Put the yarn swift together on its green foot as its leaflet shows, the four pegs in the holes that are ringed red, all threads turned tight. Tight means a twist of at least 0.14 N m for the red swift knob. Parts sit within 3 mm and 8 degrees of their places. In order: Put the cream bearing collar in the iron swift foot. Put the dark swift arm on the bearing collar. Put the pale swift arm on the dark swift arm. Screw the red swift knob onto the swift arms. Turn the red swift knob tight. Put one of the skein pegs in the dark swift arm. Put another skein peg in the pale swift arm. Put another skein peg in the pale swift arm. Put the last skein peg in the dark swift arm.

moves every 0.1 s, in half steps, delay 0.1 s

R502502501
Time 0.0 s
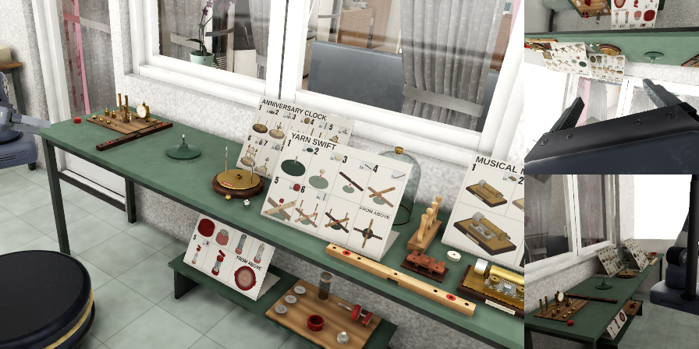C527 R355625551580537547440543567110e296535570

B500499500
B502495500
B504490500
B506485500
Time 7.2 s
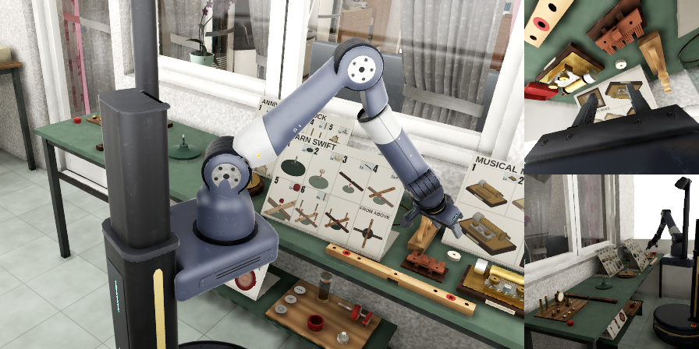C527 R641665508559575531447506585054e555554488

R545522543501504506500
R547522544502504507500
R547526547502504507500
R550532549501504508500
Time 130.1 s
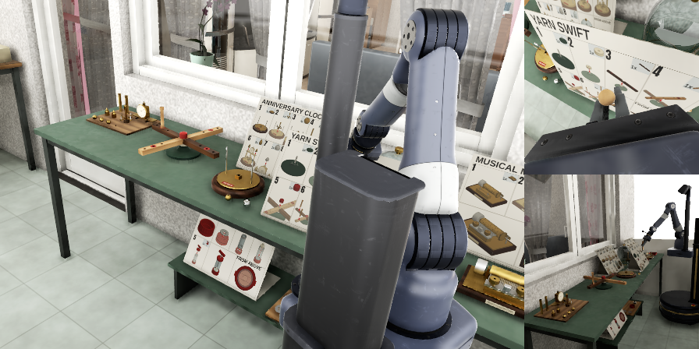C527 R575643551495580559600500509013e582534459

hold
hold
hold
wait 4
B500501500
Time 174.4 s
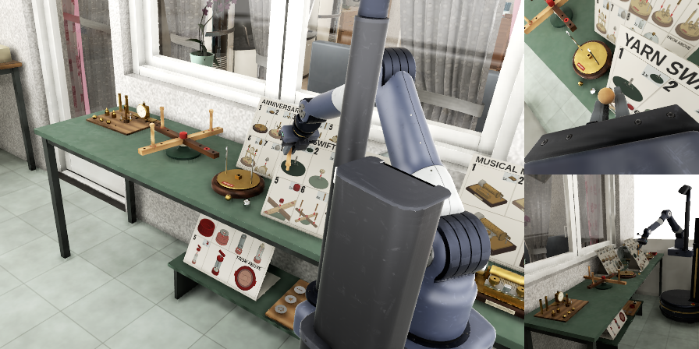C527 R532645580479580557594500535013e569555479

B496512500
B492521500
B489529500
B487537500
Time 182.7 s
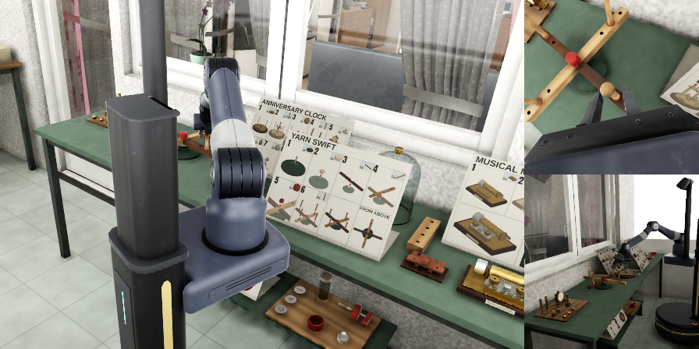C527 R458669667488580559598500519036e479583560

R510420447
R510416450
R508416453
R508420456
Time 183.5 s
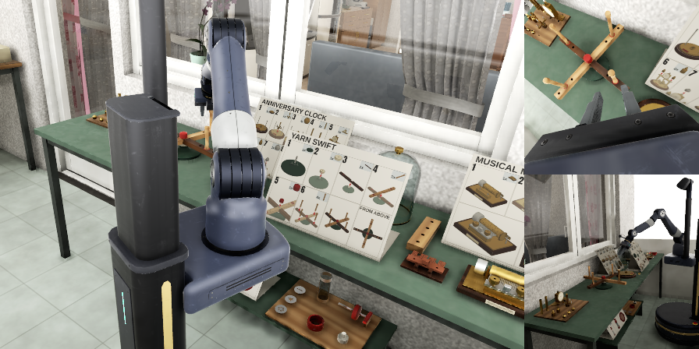C527 R461640650488579560598500519036e483554543

R501502498
hold
hold
hold
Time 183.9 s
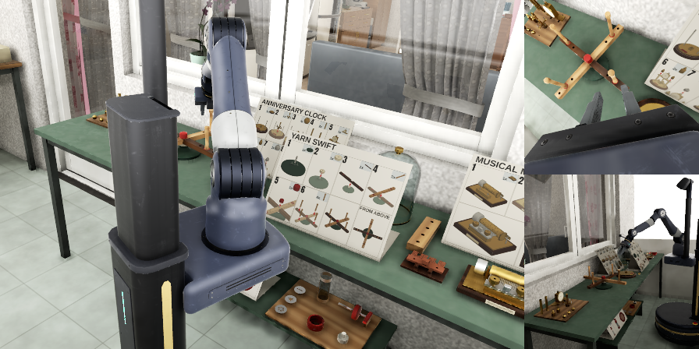C527 R461640650488580559598500519036e483554542

hold
hold
hold
hold
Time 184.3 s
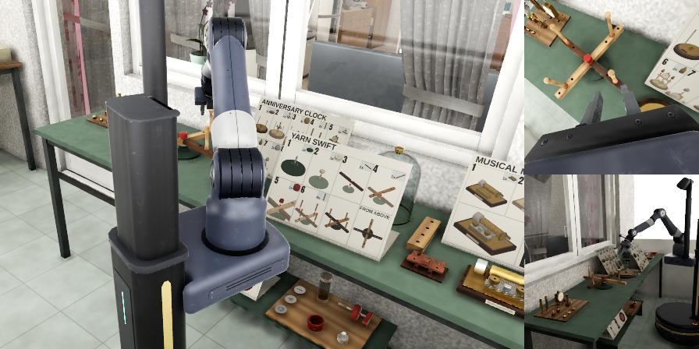C527 R461640650488580559598500519036e483554542

done
